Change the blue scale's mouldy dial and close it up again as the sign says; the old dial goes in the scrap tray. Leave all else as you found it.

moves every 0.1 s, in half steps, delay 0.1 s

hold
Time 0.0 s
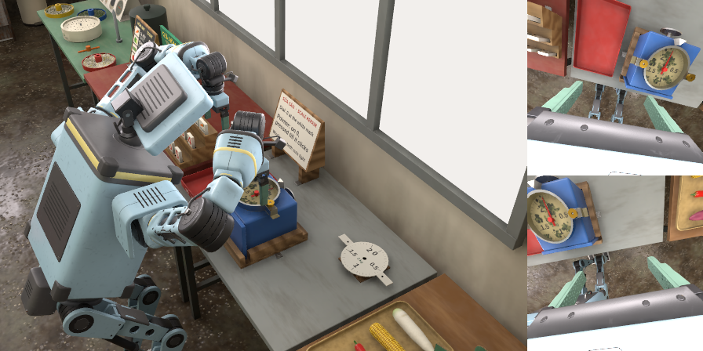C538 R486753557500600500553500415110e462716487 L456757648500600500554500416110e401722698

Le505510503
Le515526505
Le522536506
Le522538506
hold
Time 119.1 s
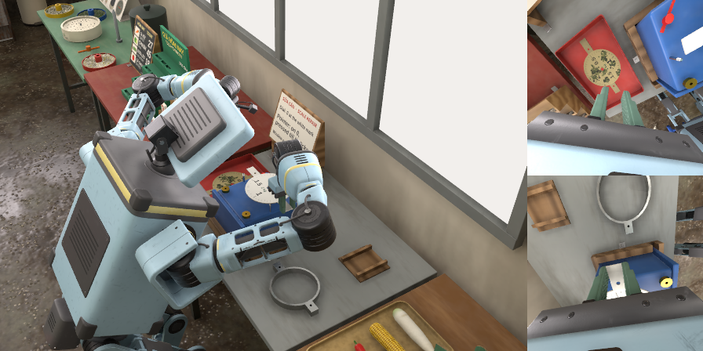C538 R509794587501600500413500450025e524740511 L464788667500600500474500404024e395750694

R471502512
R491502505
R500504500
R502504501
hold
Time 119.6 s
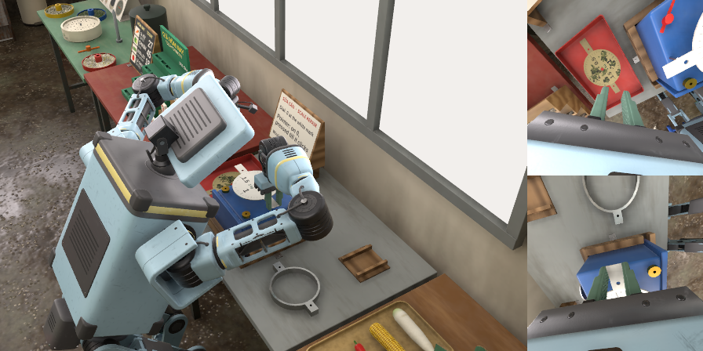C538 R502795591500600500413500450025e523738516 L464788666500600500473500404024e395750694

hold
hold
R501504498
R501508498503500499500
R500510500
R500510500
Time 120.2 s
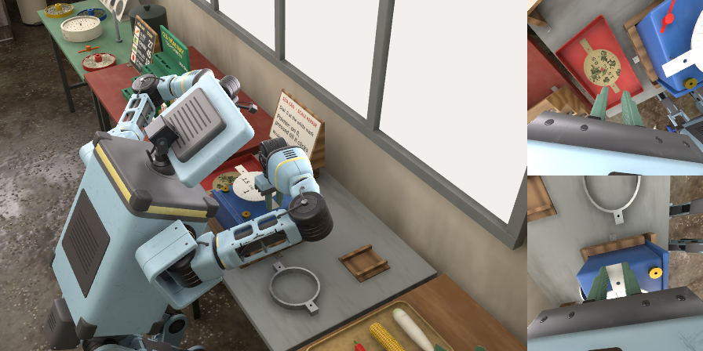C538 R502797591501600501413501450025e523739516 L464788667500600500473500404024e395750694

R500510500
R500510500
hold
hold
hold
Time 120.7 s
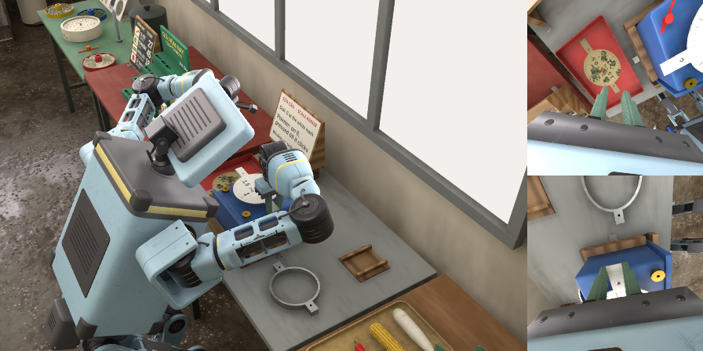C538 R502799591501600501413501450025e523740516 L464788667500600500474500404024e395750694

R500500500502500496500
R497500501506500492500
R497502501506500492500
R498506499
R498508499
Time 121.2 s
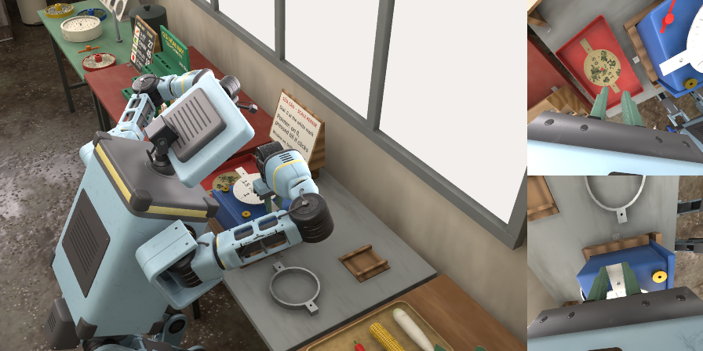C538 R502799591506600504413507451025e523739516 L464788667500600500474500404024e395750694

R498510499500498500500
R498512499
R498512499
R498512499
R498512499498500504500
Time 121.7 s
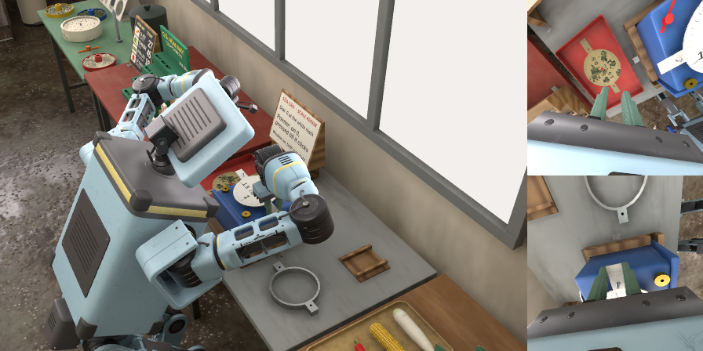C538 R502802591506600504414507450025e523741516 L464788667500600500474500404024e395750694

R498512499498500506500
R500510500498500506500
R500510500498500506500
R500510500496500505500
R500510500
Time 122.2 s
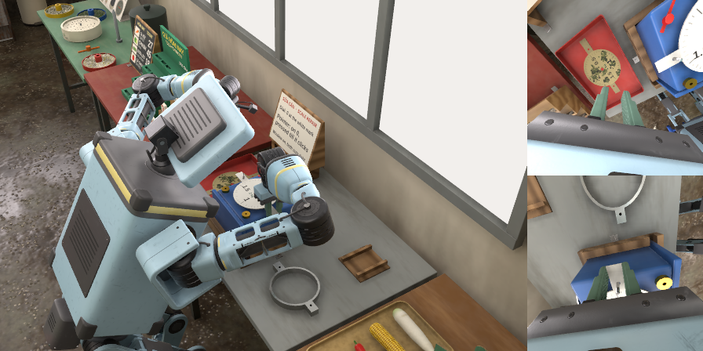C538 R502805591502600502413503450025e524743516 L464788667500600500474500404024e395750694

R500510500
R500508500
hold
hold
R500502500500500500517
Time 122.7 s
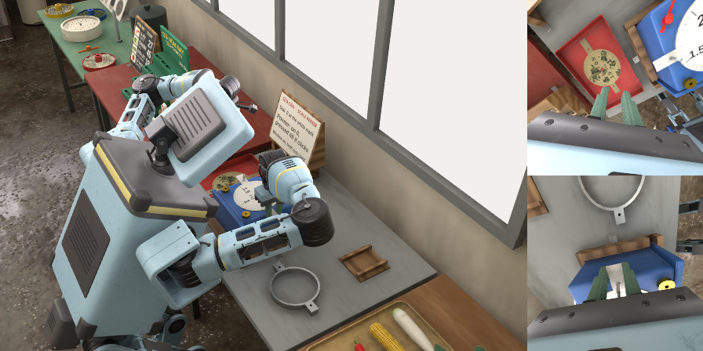C538 R502807591501600501413501450025e524744517 L464788666500600500473500404024e395750694

hold
hold
hold
R500488500 L508502492
R500468500 L524504480
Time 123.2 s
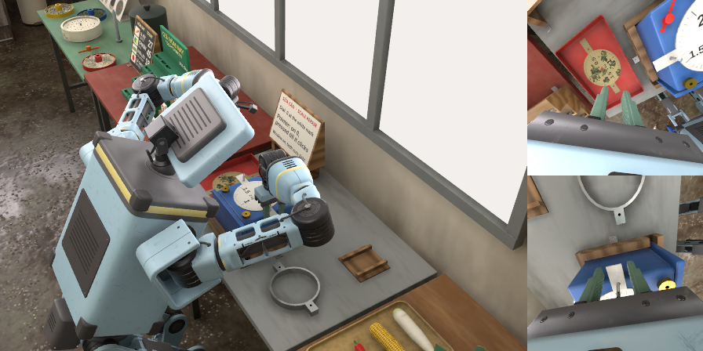C538 R502807591501600501413501450042e524744517 L464788667500600500474500404024e395750694

R509452484 L548508457
R518446458 L575514436e586492475
R528460423e501482416 L590518420e604490463
R537486396e501500388 L594518416e606492453
R542510383499500502500e498520376 L580514427e590496455
